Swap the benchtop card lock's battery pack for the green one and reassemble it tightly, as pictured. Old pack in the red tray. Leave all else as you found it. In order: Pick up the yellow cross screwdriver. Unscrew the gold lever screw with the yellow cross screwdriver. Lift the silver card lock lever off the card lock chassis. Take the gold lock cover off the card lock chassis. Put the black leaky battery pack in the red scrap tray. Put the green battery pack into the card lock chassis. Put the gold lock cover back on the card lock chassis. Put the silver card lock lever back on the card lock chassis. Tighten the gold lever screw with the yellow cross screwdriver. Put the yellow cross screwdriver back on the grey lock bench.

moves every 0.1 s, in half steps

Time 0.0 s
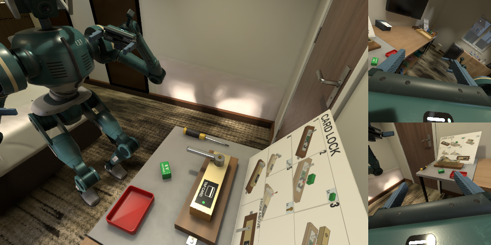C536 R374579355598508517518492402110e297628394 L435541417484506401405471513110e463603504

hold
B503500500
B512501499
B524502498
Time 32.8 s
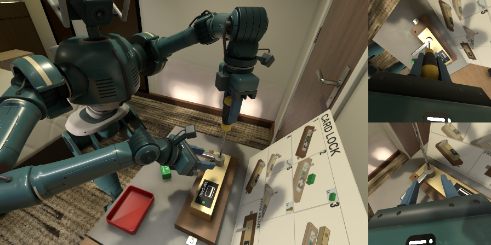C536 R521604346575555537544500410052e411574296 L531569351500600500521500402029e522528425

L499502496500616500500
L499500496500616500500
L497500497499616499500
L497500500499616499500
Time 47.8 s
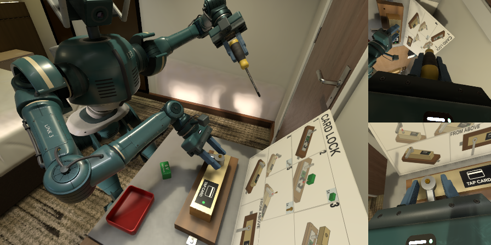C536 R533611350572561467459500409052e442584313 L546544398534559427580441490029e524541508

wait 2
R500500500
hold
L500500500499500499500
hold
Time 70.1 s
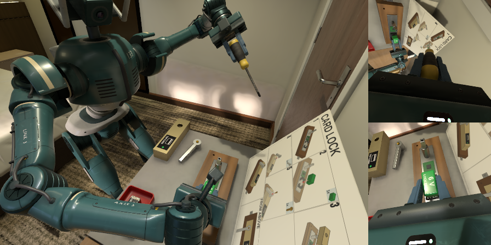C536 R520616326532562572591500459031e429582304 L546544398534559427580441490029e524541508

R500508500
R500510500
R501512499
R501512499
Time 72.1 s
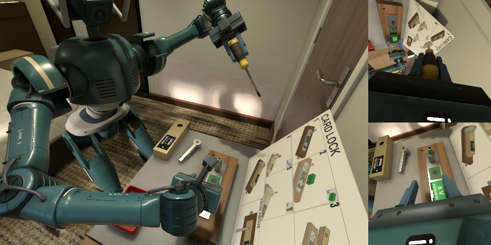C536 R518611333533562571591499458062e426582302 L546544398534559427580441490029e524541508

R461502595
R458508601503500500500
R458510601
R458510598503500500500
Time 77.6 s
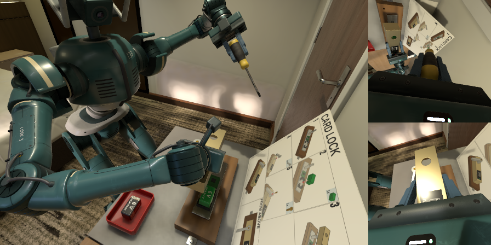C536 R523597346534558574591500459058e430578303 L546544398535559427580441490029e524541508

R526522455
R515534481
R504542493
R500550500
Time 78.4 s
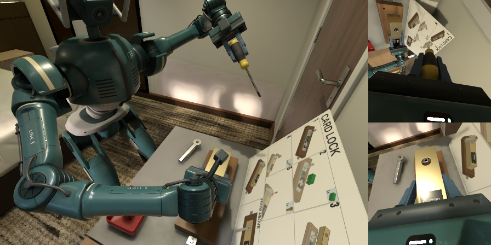C536 R526614340534558574591499458058e432585307 L546544398534559427580441490029e524541508

hold
R500500500
hold
hold
R499500501499500496500
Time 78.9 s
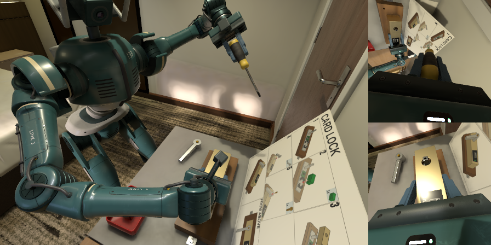C536 R526615340534558574591499458058e432585307 L546544398534559427580441490029e524541508

R498502504496500493500
R497506503
R499506501497500497500
R502502496
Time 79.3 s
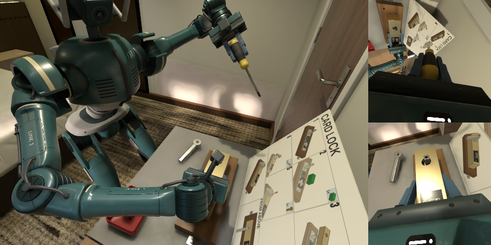C536 R526616340536559572591495459058e431586306 L546544398534559427580441490029e524541508

R503500492500500500500
R503502494504500502500
R503506497504500504500
R501506499504500504500
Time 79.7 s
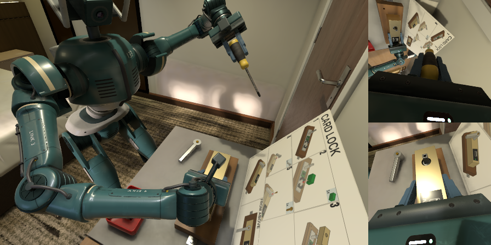C536 R526617340535558573591497459058e432586307 L546544398535559427580441490029e524541508

R501506501
hold
hold
R500502500
hold
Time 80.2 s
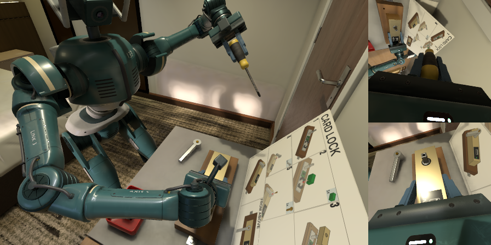C536 R526618340534558574591499459058e432586307 L546544398535559427580441490029e524541508

R500502500500500500516
hold
hold
hold
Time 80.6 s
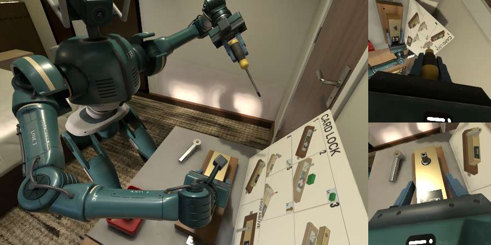C536 R526618340534558574591499459074e432587308 L546544398534559427580441490029e524541508

hold
R500490500
R500478500
R500458500
R497446506
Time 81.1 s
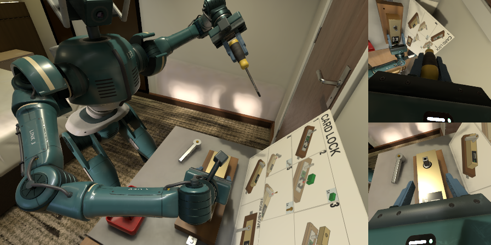C536 R526613340534558574591499458074e432585307 L546544398534559427580441490029e524541508

R491452537500504500500
R484468570501510501500
R480486592503514500500
R478498599503516500480
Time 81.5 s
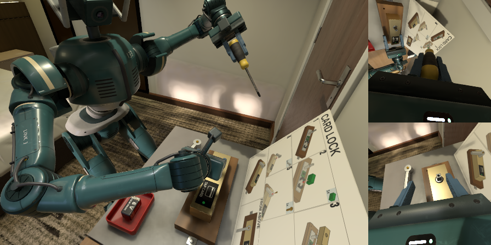C536 R524606350538558572589499454074e428584304 L546544398534559427580441490029e524541508

R477506603503516500500
R475508604503516500500
R477512603503516500500e499498499
R479520597504516499500e508498503
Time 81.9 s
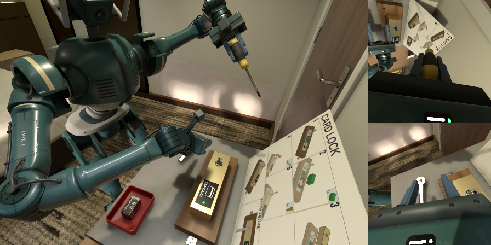C536 R519607372547556568583500444054e425585303 L546544398534559427580441490029e524541508

R483542575504512499500
R488562548501506499500
R494558522500504500500
R498542507
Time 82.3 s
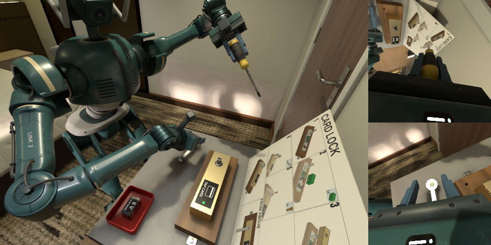C536 R516618386552555565578500438054e426589305 L546544398534559427580441490029e524541508

R500522500
hold
hold
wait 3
R501500499
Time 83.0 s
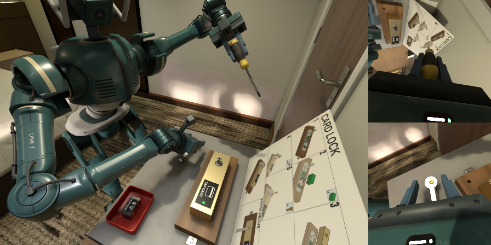C536 R516621386552555565578500437054e426590306 L546544398534559427580441490029e524541508

hold
hold
hold
R503508503
R507518507500498500500
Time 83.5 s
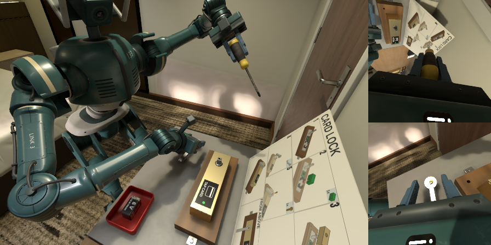C536 R516621386552555565578500437054e426591306 L546544398535559427580441490029e524541508

R508526509
R507526507
R504522507
R503516503
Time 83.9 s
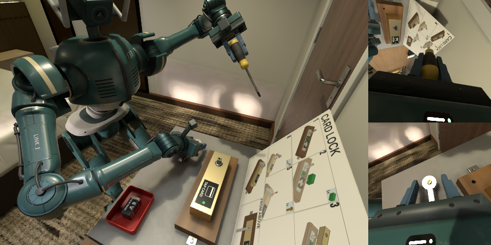C536 R518626388552555566579500438054e428593308 L546544398535559427580441490029e524541508

R501510501
hold
hold
R500500500500500500460
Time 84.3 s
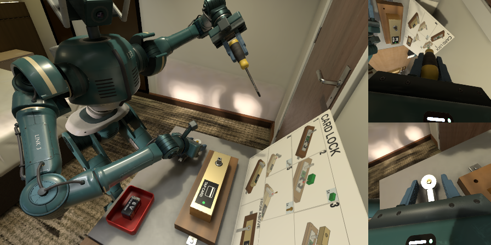C536 R518628388552555566579500438054e428594308 L546544398534559427580441490029e524541508

R500500500500500500460
R500500500500500500460
R500500500500500500460
R500500500500500500467
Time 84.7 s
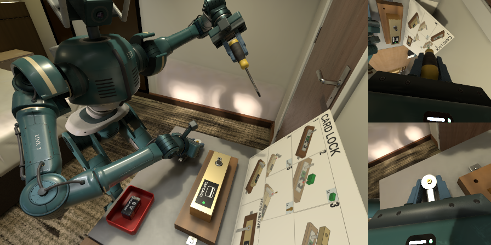C536 R518628388552555566579500438032e428594308 L546544398534559427580441490029e524541508

hold
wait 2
R500488500
R500472500
R500448500
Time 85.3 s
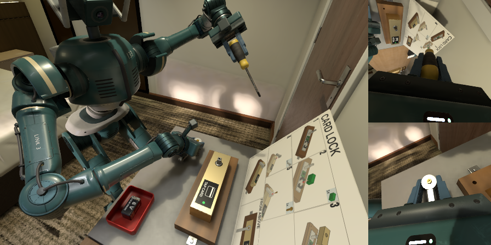C536 R518625388552555566578500438031e428593308 L546544398534559427580441490029e524541508

R499426499
R502402493
R506394486499504501500e512440483
R513424473496524510500
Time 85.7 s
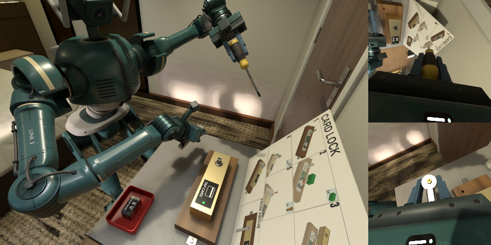C536 R518606387552555565578500437031e430583305 L546544398535559427580441490029e524541508

R519464459493546515500
R525490448491558517500
R528498440493564515500
R528498437493566513500
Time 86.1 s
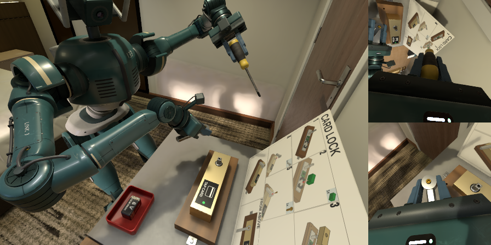C536 R523601378564564543553503415031e432575304 L546544398535559427580441490029e524541508

R525498437493566510500
R524498435494566506500
R524498435496564501500
R524498435497564497500
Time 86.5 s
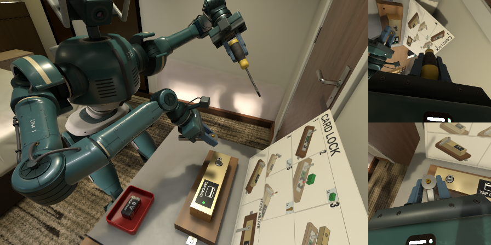C536 R529601363572569503502501400031e438574307 L546544398535559427580441490029e524541508

R523498437497564494500
R517506448496554493500
R512514461496542493500
R506520478499522496500
